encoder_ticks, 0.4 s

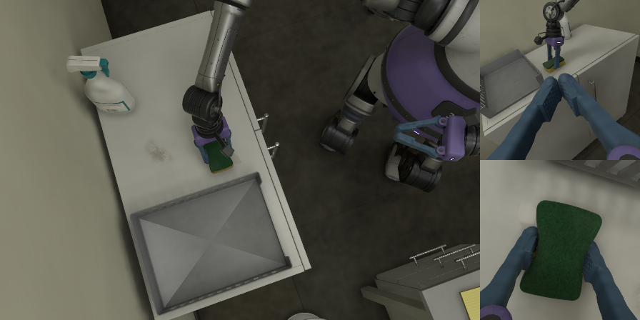R joints -55 108 27 87 -60 48 -49, 487 -507 25, 24 25 -94, 71 -71 0, 48. L joints 70 20 -82 134 -160 44 -124, 312 -139 238, 27 -94 -21, -96 -27 0, 0. Torso joints 179. Camera 683 -347 1046, -20 -9 -98, -44 90 0
1426,3276,2357,3042,1368,2590,1494,48,2848,2281,1114,3572,229,2550,642,0,179

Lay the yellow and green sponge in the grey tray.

1427,3343,2298,2989,1480,2559,1425,47,2850,2281,1115,3573,231,2550,642,0,178
